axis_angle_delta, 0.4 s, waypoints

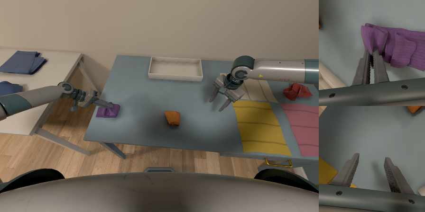R 503 -312 988, 1 0 -100, 84 55 1, 60. L 562 319 871, 9 -64 -76, -12 75 -65, 8. Base. Head 0 58. Camera 124 1 1582, 53 0 -85, 0 -100 0

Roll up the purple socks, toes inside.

right position: 0.0 0.0 0.0; rotation: 0.90 -0.43 -0.05 0.1
left position: 0.0 0.4 -0.9; rotation: -0.90 -0.19 0.39 3.9; gripper: 0.8
base: 0.0 0.0 0.0
head: 0.1 0.0
